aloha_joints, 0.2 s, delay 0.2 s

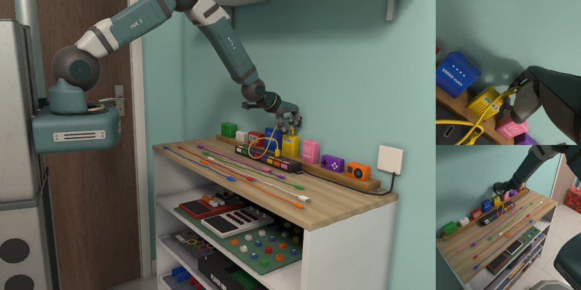R joints -9 49 96 -22 -7, 743 119 109, 36 -2 -93, 91 24 34, 2, tips 18 34 107, 18 57 108, 7 45 63. Torso joints 712. Base. Camera 89 -1000 376, 31 92 -24, 95 -32 1
[-0.157, 0.847, 1.672, -0.375, -0.124, 0.02, 0.018, 0.034, 0.107, 0.018, 0.057, 0.108, 0.007, 0.045, 0.063, 0.712, 0.000, 0.000, 0.000]

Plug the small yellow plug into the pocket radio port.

[-0.157, 0.839, 1.673, -0.368, -0.124, 0.00, 0.018, 0.040, 0.104, 0.019, 0.051, 0.105, 0.007, 0.045, 0.063, 0.712, 0.000, 0.000, 0.000]
